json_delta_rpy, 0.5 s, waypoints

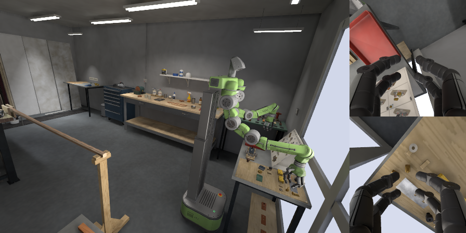R 609 -260 60, 0 0 -100, -70 71 0, 28, tips 19 -22 147, 18 22 146, -18 22 147, -18 -22 147. L 441 475 176, 0 0 -100, 54 84 0, 26, tips 18 21 146, 18 -21 147, -18 -21 147, -18 21 147. Base. Camera 278 -1432 766, -44 84 -32, 87 49 8

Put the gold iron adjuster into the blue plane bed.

{"right": {"position": {"x": 0.1, "y": -0.1, "z": 0.1}, "grip": 0.10, "thumb": {"thumb_x": 0.0, "thumb_y": 9.2, "thumb_z": -1.5}, "index": {"index_x": 0.0, "index_y": -9.9, "index_z": -2.0}, "middle": {"middle_x": 0.0, "middle_y": -11.2, "middle_z": -2.0}, "ring": {"ring_x": 0.0, "ring_y": 10.7, "ring_z": -2.0}}, "left": {"position": {"x": -0.2, "y": 0.0, "z": 0.1}, "thumb": {"thumb_x": 0.0, "thumb_y": 0.1, "thumb_z": 0.0}, "index": {"index_x": 0.0, "index_y": -0.4, "index_z": 0.1}, "middle": {"middle_x": 0.0, "middle_y": -0.4, "middle_z": 0.1}, "ring": {"ring_x": 0.0, "ring_y": 0.3, "ring_z": 0.1}}, "base": {"forward": -0.1, "left": 0.0, "turn_left": 0.0}}
